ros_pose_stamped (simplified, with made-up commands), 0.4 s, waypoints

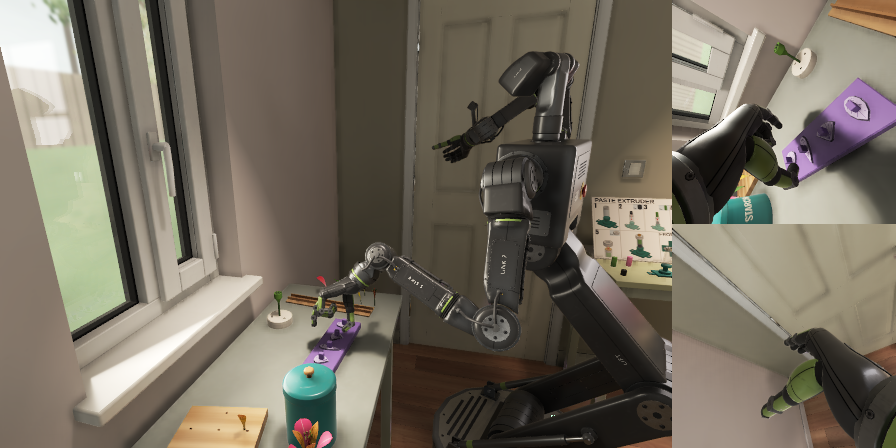R 434 -287 465, 93 14 -35, 5 -97 -25, 96, tips 15 -12 123, 21 106 124, 4 106 125, -13 107 122, -28 104 102. L 366 465 76, -7 36 -93, -94 -34 -6, 43, tips 16 -11 118, 13 -93 123, 6 -44 74, -10 -40 66, -21 -39 59. Base. Camera -188 1086 577, 62 -73 -27, -77 -64 -2
right_pose: {position: {x: 0.4338, y: -0.2873, z: 0.4648}, orientation: {x: -0.820, y: 0.053, z: -0.557, w: 0.119}}
right_gripper: {position: 0.0960}
right_thumb: {thumb_x: 0.0149, thumb_y: -0.0120, thumb_z: 0.1231}
right_index: {index_x: 0.0211, index_y: 0.1056, index_z: 0.1242}
right_middle: {middle_x: 0.0039, middle_y: 0.1063, middle_z: 0.1253}
right_ring: {ring_x: -0.0125, ring_y: 0.1067, ring_z: 0.1216}
right_little: {little_x: -0.0281, little_y: 0.1044, little_z: 0.1022}
left_pose: {position: {x: 0.3656, y: 0.4649, z: 0.0762}, orientation: {x: -0.806, y: 0.561, z: 0.134, w: 0.131}}
left_gripper: {position: 0.0425}
left_thumb: {thumb_x: 0.0156, thumb_y: -0.0107, thumb_z: 0.1180}
left_index: {index_x: 0.0133, index_y: -0.0927, index_z: 0.1234}
left_middle: {middle_x: 0.0062, middle_y: -0.0437, middle_z: 0.0742}
left_ring: {ring_x: -0.0097, ring_y: -0.0400, ring_z: 0.0657}
left_little: {little_x: -0.0215, little_y: -0.0388, little_z: 0.0595}
base: {forward: 0.0000, left: 0.0000, turn_left: 0.000}

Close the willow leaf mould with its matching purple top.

right_pose: {position: {x: 0.4345, y: -0.2879, z: 0.4644}, orientation: {x: -0.820, y: 0.053, z: -0.557, w: 0.119}}
left_pose: {position: {x: 0.3703, y: 0.3971, z: 0.1312}, orientation: {x: -0.806, y: 0.562, z: 0.135, w: 0.125}}
left_gripper: {position: 0.0709}
left_thumb: {thumb_x: 0.0156, thumb_y: 0.0109, thumb_z: 0.1234}
left_index: {index_x: 0.0155, index_y: -0.1048, index_z: 0.1239}
left_middle: {middle_x: 0.0061, middle_y: -0.0439, middle_z: 0.0736}
left_ring: {ring_x: -0.0098, ring_y: -0.0409, ring_z: 0.0646}
left_little: {little_x: -0.0213, little_y: -0.0389, little_z: 0.0595}
base: {forward: -0.0008, left: 0.0007, turn_left: 0.001}
